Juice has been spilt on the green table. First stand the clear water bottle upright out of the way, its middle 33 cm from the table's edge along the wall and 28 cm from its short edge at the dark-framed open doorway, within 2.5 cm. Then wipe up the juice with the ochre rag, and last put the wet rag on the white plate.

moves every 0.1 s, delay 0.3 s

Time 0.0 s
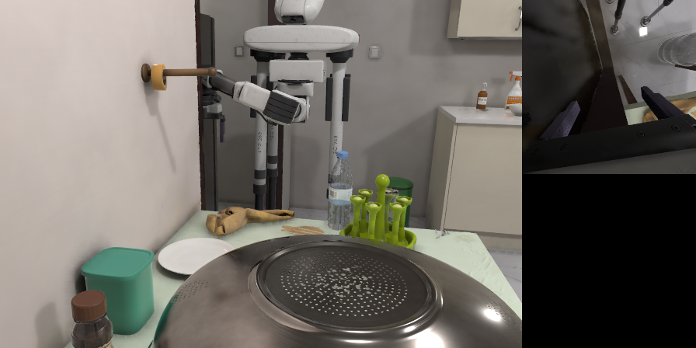C516 R449578633501600500598499480110e513539572

hold
R506496499e509489500
R516489497e524473501
R529481494e541462503
R540475492e551473502
R546473488e556485503
R548475484500500500500e564486508
R548478480500500500500e569491512
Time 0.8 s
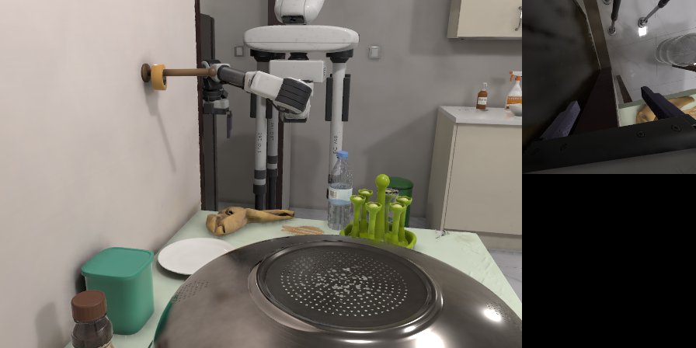C516 R460571631501600500598499480110e527528573

R549482477e572495518
R548487473e574498525
R546491469e576494535
R545495466e571500539
R544498463e564500544
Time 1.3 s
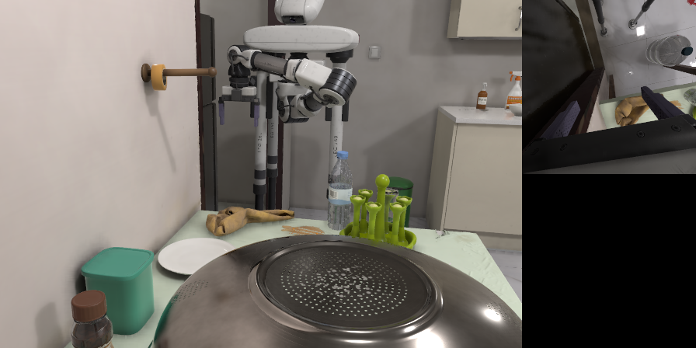C516 R484561620500600500598500480110e563524581

R543501461e556501546
R542501461e548499547
R542502462e539501544
R542502461e532499542
R541502461e525494540
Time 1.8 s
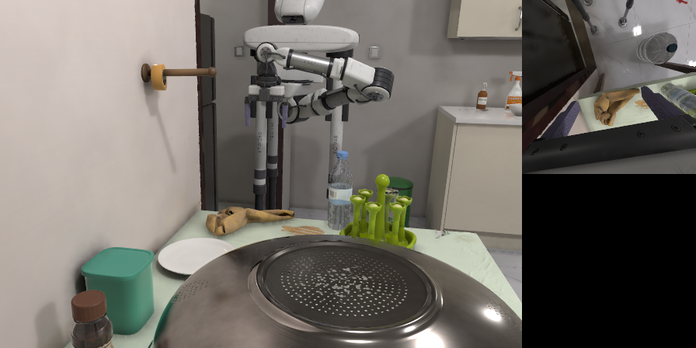C516 R507560602500600501598500480110e594524603

R541502461e519496534
R542502461e514501526
R542502460499500499500e510497522
R542502460e508498517
R541502461e506505509
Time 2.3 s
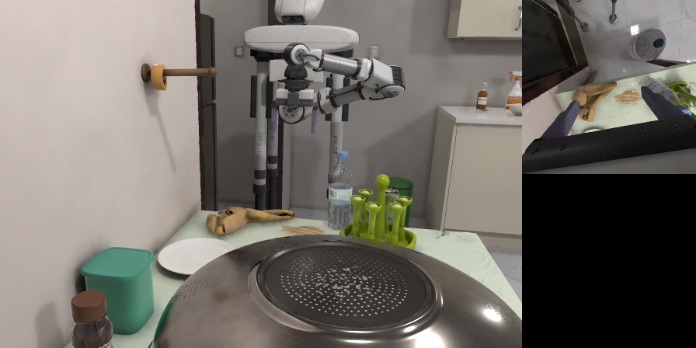C516 R528561583499600501598501480110e607524622

R541503461e505511503
R541503461
R536502466
R527502474
R515501484
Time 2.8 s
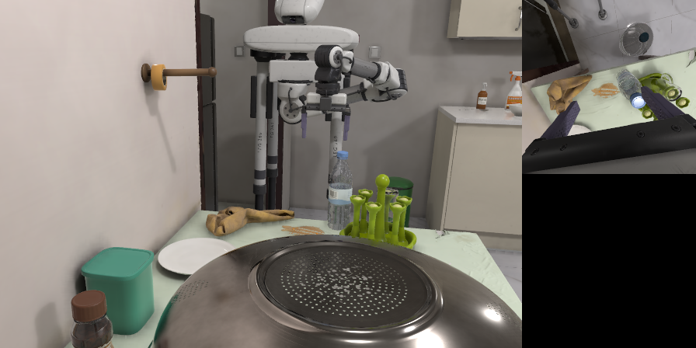C516 R550562563499600501598501480110e610526626

R506501493
R501500498
hold
hold
hold
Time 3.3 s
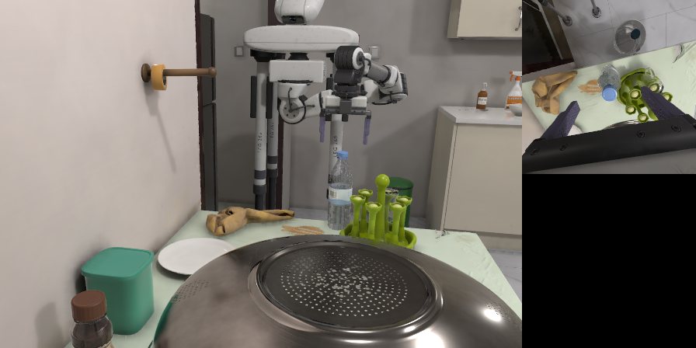C516 R558562556500600501598500480110e610528625

R499511499500500500460
R500521498500500500460
R500527497500500500460
R500524498
R499515499499500500465
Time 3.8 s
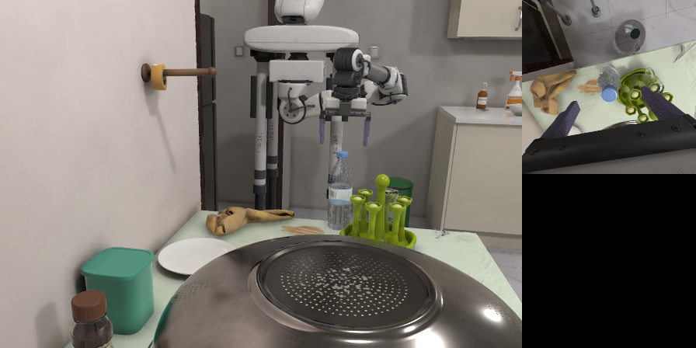C516 R557566556500600500598500480109e610530625

hold
R500500500500500500500
R501499500500500500460
R500500500500500500460
R500500500500500500460
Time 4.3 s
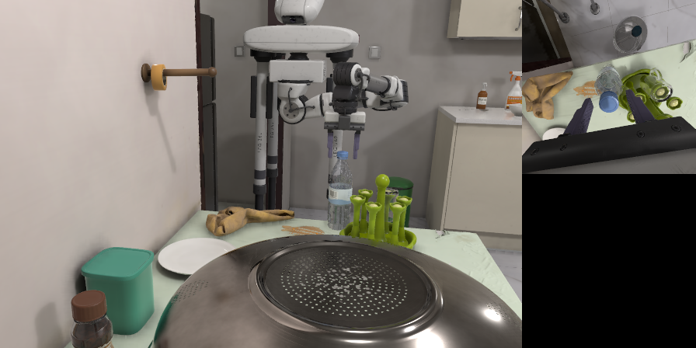C516 R557573555500600500598500480059e611534625

R500500500500500500469
R500498500
R500491500
R500483500
R500479500
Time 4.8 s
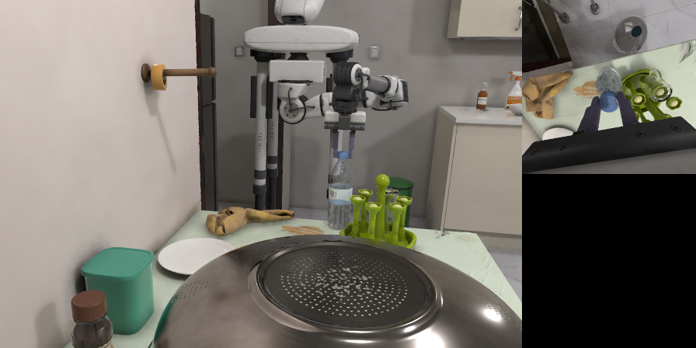C516 R557573555500600500598500480030e611534625

R500480500
R500487500
hold
hold
hold
